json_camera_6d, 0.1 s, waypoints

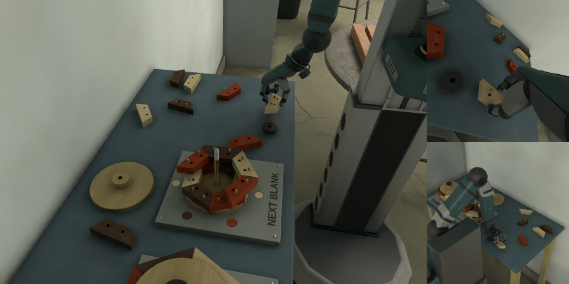R 195 -128 1026, 13 78 61, -89 -18 42, 16, tips 15 25 124, 15 69 125, 7 44 65. Base. Camera 631, -1 -75 -66
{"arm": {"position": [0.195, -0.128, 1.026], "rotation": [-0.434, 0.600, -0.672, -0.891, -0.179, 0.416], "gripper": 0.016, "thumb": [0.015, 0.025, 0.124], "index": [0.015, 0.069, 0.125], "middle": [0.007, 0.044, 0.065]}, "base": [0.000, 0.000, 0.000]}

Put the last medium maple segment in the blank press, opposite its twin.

{"arm": {"position": [0.075, -0.121, 0.905], "rotation": [-0.156, 0.659, -0.736, -0.978, 0.004, 0.211], "gripper": 0.002, "thumb": [0.017, 0.051, 0.116], "index": [0.019, 0.044, 0.117], "middle": [0.007, 0.045, 0.063]}, "base": [0.000, 0.000, 0.000]}
